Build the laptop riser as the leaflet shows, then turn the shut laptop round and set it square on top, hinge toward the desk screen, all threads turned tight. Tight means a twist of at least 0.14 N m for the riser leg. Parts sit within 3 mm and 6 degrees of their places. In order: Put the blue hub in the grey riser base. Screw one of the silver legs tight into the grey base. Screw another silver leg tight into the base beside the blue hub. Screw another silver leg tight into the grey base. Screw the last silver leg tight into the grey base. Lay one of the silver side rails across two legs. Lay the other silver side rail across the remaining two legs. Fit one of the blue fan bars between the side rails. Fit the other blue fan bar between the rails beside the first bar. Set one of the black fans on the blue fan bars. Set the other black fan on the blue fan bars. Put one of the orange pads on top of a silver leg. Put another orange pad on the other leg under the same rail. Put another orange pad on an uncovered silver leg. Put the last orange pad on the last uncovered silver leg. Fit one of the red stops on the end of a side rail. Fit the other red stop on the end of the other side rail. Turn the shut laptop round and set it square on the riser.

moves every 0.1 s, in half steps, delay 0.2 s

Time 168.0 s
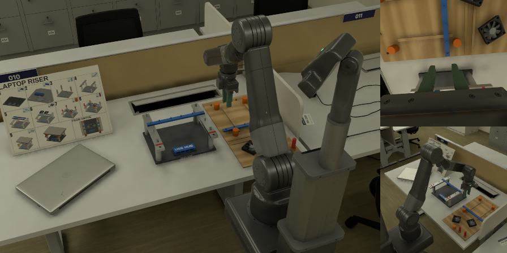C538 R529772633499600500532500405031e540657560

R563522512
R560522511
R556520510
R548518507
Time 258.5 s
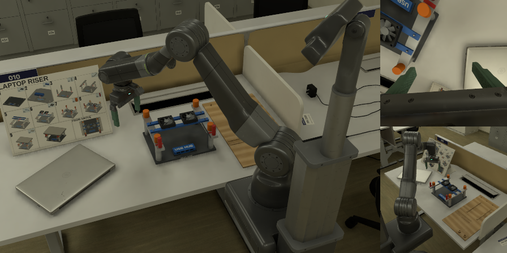C538 R429761595501600500441501419110e491655544

R440526500
R441526498
R443526497
R442526500
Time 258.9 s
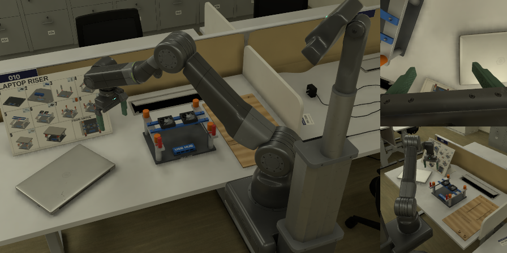C538 R415766595501600500438501421110e481665545

R442526500
R448524499
R456518498
R476510499
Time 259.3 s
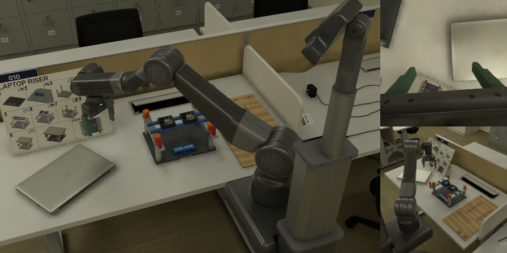C538 R402772595501600500439501421110e473678546

hold
hold
hold
hold
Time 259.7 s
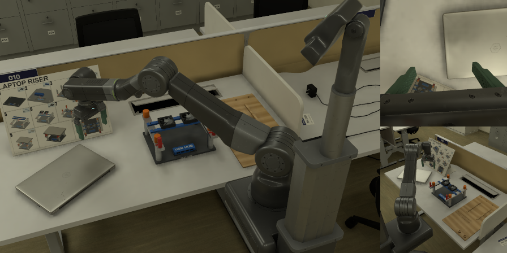C538 R396775595501600500439501421110e469685546

hold
R502496499
hold
R504496499
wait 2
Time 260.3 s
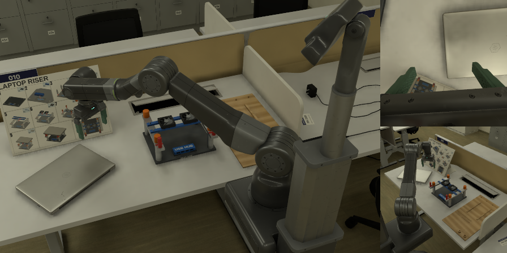C538 R396775595500600500439500421110e469685546

hold
B500503500
B500512500
B500524500
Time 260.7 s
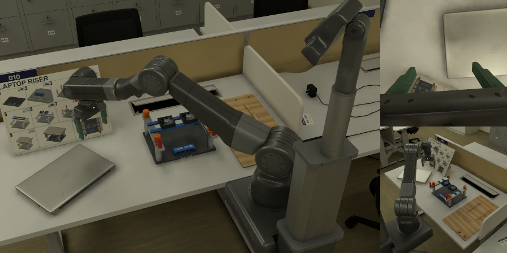C538 R396775595500600500439500421110e469685546

B499537499
B499548499
B499555499
B499560499
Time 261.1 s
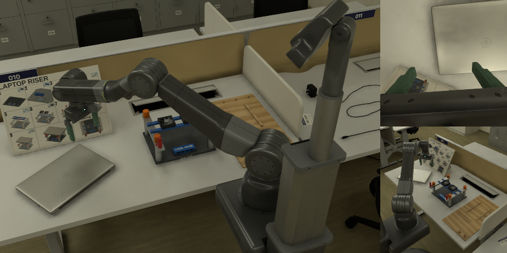C538 R386775591500600500438500421110e460685543

B499562499
B499561499
B499557499
B499551499
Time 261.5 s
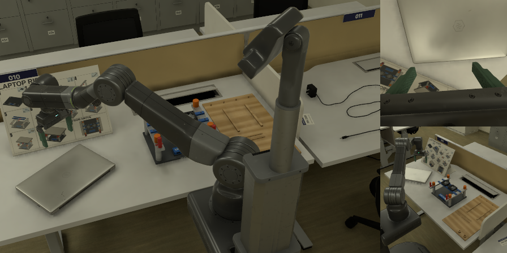C538 R361775583500600501438501421110e437685535

B500542499
B500531499
B500519499
hold
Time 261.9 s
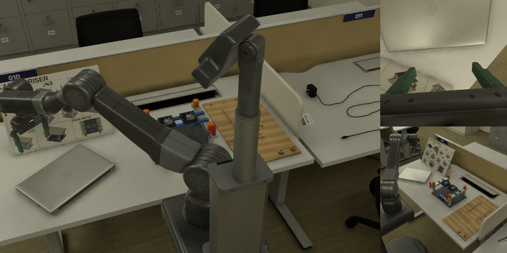C538 R342775577500600501438501422110e416684528

hold
hold
hold
hold
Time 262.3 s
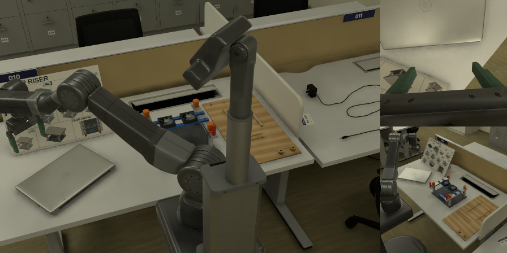C538 R340775576500600500438500422110e412684526

hold
hold
R504524499
R503554497
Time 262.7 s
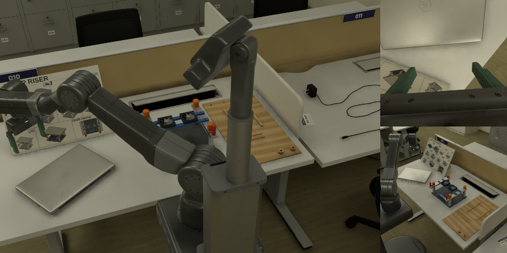C538 R339775576500600500438501422110e411685526

R505586496
R505602496
R506600498
R504584499
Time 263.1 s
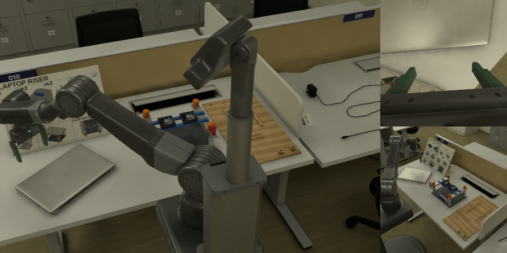C538 R339786576500600500438501422110e409690527

R502562499
R503542497
R508520493
R515504488
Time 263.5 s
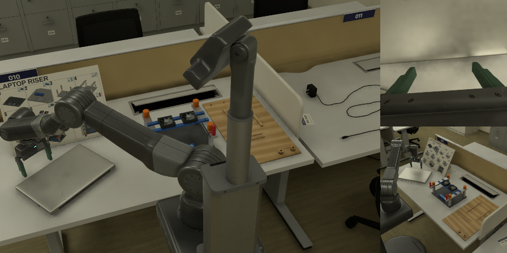C538 R340806575500600500438501422110e406700529

R520496479498496501500
R525496471498492501500
R534498456500488500500
R544498444500486500500
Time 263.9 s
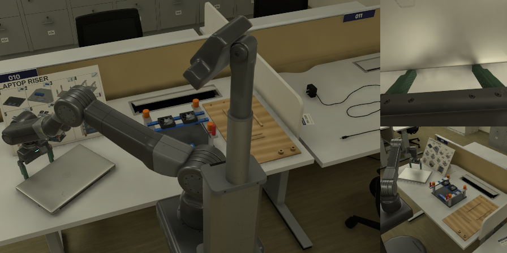C538 R342807573500600500439500421110e406699528

R550498437499486498500
R553498438499484496500
R554500442499484496500
R555500444499486496500
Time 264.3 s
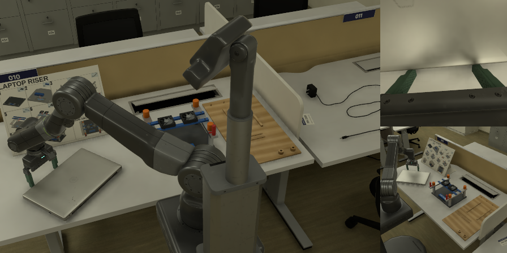C538 R350807562498600501448500415110e408688523

R558498445499486496500
R558498447499486498500
R561500448499486496500
R560500450499486496500
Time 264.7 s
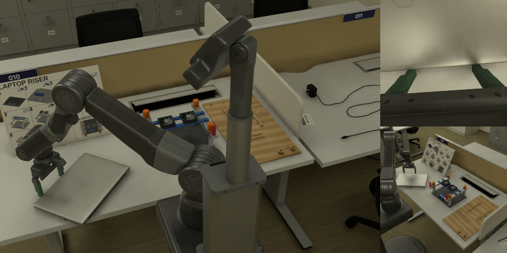C538 R360807551499600501459500409110e411679517

R562498451499486498500
R565498453499486498500
R566498454499486496500
R565498459501486497500
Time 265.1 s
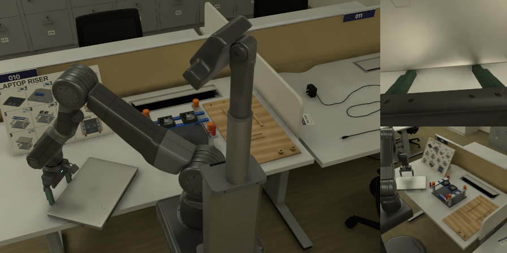C538 R372808541498600500470500405110e414672513

R568498460501486497500
R567498463499486498500
R553500470499490498500
R538498481499494498500
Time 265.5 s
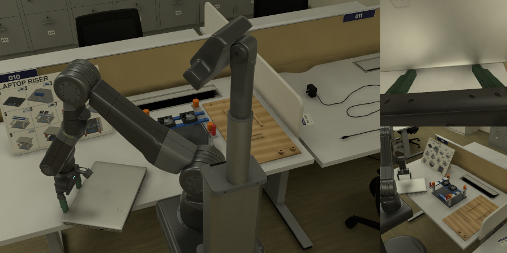C538 R383807534499600501480500402110e417666508

R518498491
R506500498
R500500500
hold
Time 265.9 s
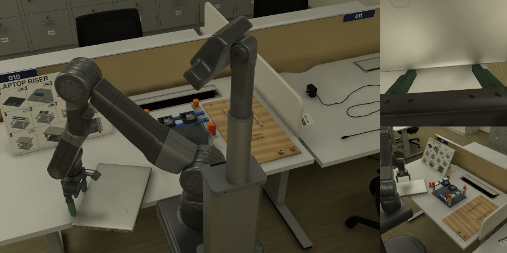C538 R390807529499600500486500401110e419663506

hold
hold
R498486501
R493470499
R485444495501502502500
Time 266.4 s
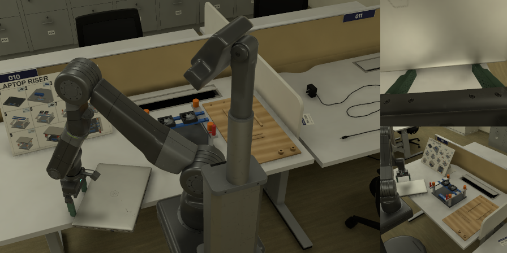C538 R389808529499600500486500401110e418664506

R471424488498506505500
R445426464494518517500
R417442438489530532500
R401466425484542541500
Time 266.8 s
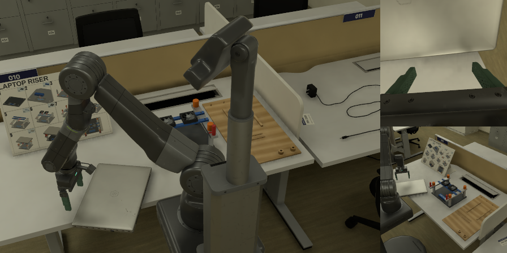C538 R386797528498600499484499401110e424657504

R399486424481548544491
R404498431479552545500
R413498438479554545483
R424498450480556542500
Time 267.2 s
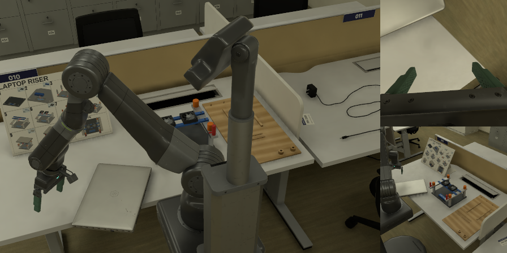C538 R366789514470595494459482411110e426653496

R434496459479558540486
R447498469481560538500
R459496478484560536492
R473496487486562536500
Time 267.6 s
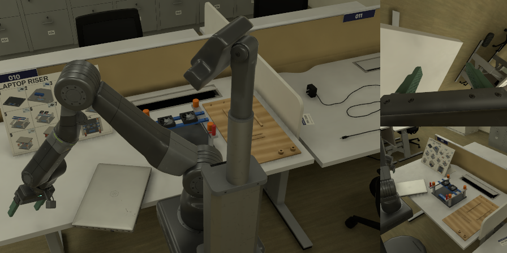C538 R349789503441581500437453438086e422657489

R487496494485562534492
R504498500487562533500
R522500506491564532492
R540502508495566530500
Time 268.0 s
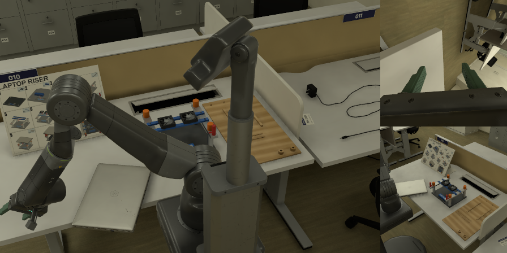C538 R342788499428566519431433471070e418662480

R553502509497566531494
R571502506501566530500
R588498504505566528500
R603496498508566527500
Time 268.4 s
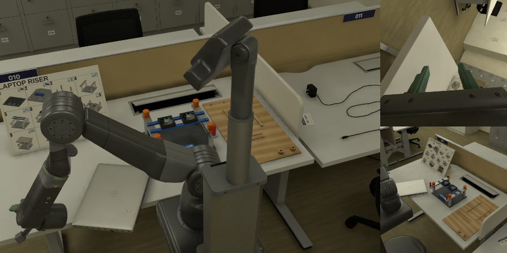C538 R349789501432549554447416510056e414668469

R617492492512566525500
R628488481517564521500
R633482473523562519500
R633476462526558516500
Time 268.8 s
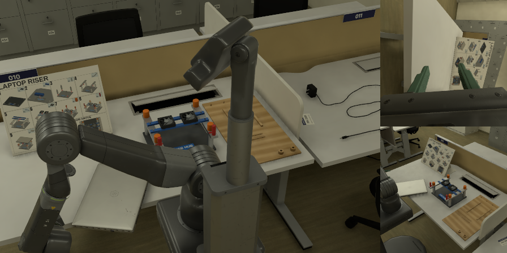C538 R371788500458534584474407525056e413675457

R629474455527552513500
R611472454528544510500
R589474458524536506500
R561480469517524504500
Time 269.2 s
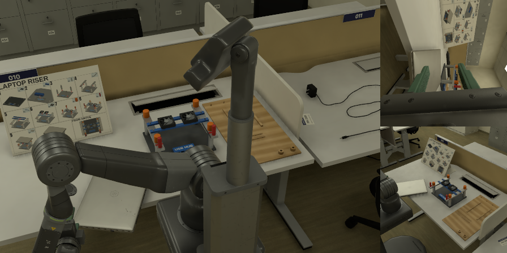C538 R399783492494514599495401514056e414682446

R538486483512514502500
R519492493506508500500
hold
hold
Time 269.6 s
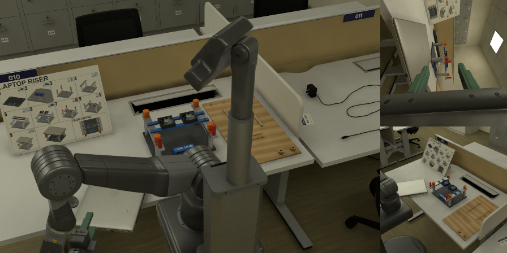C538 R413779485511502599500400502056e414686441

hold
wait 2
R501500504
R500502506
hold
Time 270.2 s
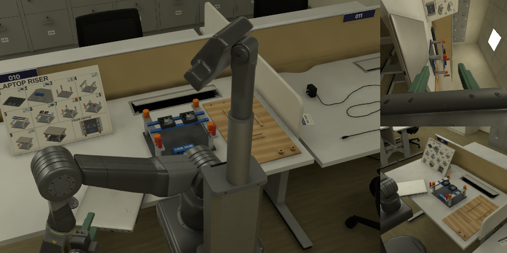C538 R414779484514500599500400500056e414686441

hold
hold
R501528504
R502560506
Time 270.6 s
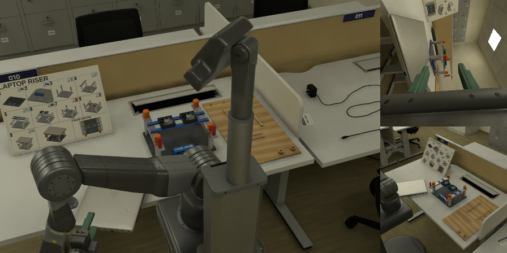C538 R414779485514500599500400500056e414686441

R501592508
R501608514
R506596536
R510568558
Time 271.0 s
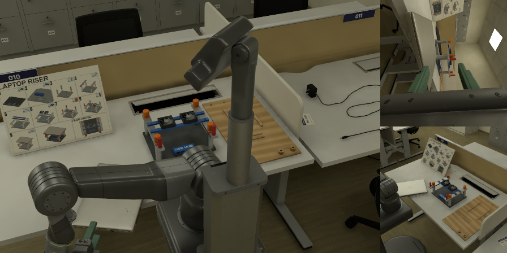C538 R414791485514499599500400499056e410697439

R513536577
R512512585
R512500584
R512500575
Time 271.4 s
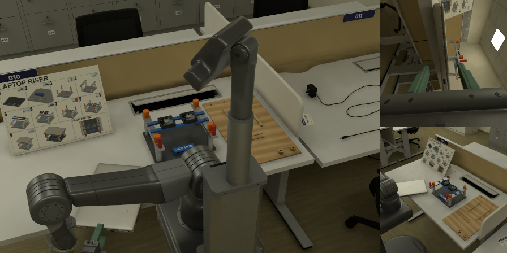C538 R416806499514499599500400499056e403713445

R511500560
R507500545500500500460
R504498526500500500460
R503498512498500501460
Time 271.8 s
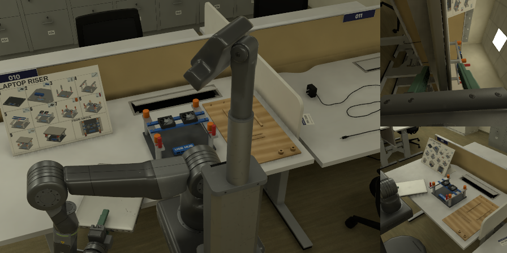C538 R418807513514500599500400500056e399713458

hold
R502500499500500500460
hold
hold
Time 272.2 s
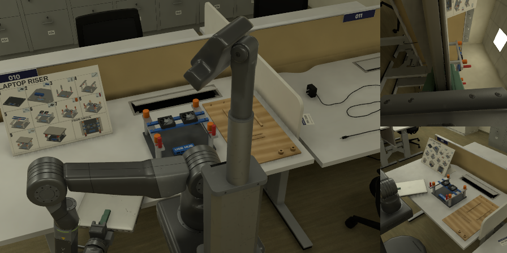C538 R418806516514500599500400500020e398712461

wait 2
R502494499
R502480499
R502452499
R501422502
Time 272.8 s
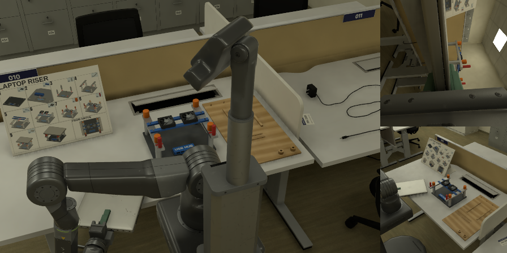C538 R418806516514501599500400501018e398712461

R500392506511498500500
R499370513514494499500
R495366526513488499500
R489372543513480499500
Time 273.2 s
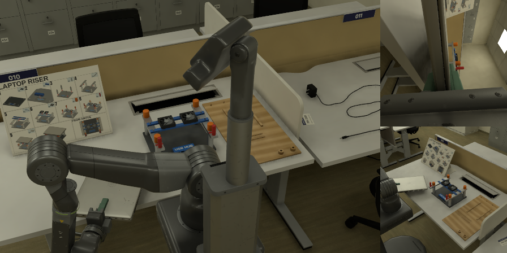C538 R418789517512506599501400506018e402695462

R484390567511470500500
R478404584512462502500
R475426589512460502500
R476444587512460502500
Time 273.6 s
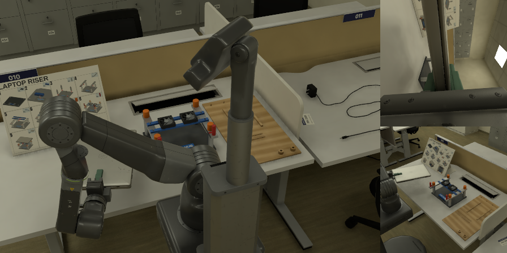C538 R415767525496505600500400505018e414670469

R478460580512462502500
R482468574510464504500
R484474569510466504500
R485478564510468504500
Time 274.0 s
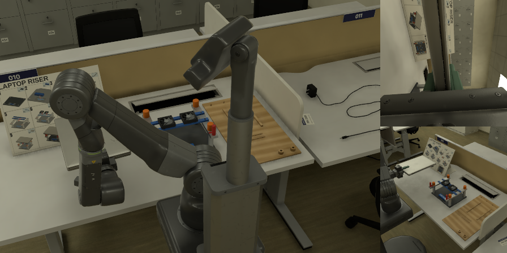C538 R409755546460505591498400504018e420659484

R488482561509472507500
R489482558508472510500
R489484554507474508500
R490484551509474507500
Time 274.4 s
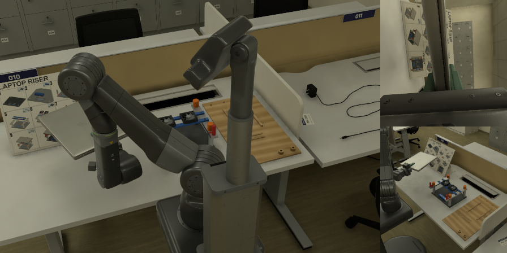C538 R406752559437505577497400504018e422658503

R492484550508474510500
R494484550509474512500
R494486550506476510500
R493484548506476510500
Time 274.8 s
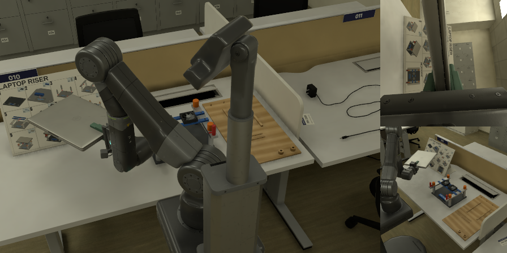C538 R403751570420505560496400503018e430657524

R495484547506476510500
R497484546507474512500
R499486546505472513500
R500486548505472513500
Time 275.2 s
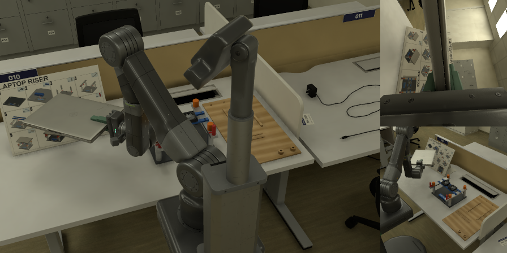C538 R402750578410506544495400503018e444656541

R501486547505472513500
R503486546503470514500
R507488545503466512500
R510488546503466512500
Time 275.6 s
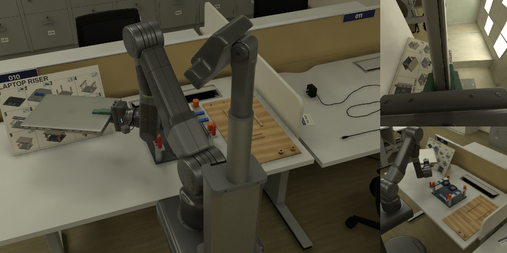C538 R401749587402505517495400501018e458658554

R516488541501464513500
R521488532499464513500
R527490519501468513500
R528490506501476513500
